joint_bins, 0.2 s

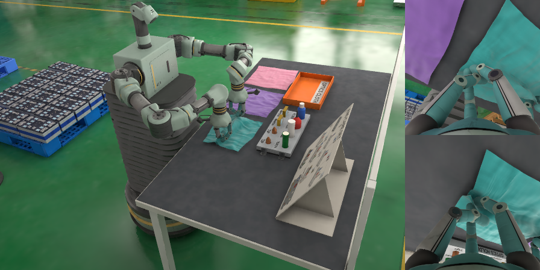R joints 82 32 -81 103 -135 118 119, 489 -134 24, 0 0 -100, -4 100 0, 10, tips 0 23 114, 10 6 147, -4 -2 143. L joints 83 21 -80 99 -142 128 4, 483 71 38, 0 7 -100, 88 -48 -3, 7, tips 0 1 144, -21 12 130, 3 -8 140. Torso joints 253. Base. Camera 1138 -1270 990, -45 68 -58, 86 49 -9

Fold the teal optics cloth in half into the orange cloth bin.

130 128 128 128 129 130 127 1 128 128 126 128 128 128 128 128 128 128 128 128 128 128 128 128 33 128 128 128 128 128 128 128 128 128 128 128 128 128
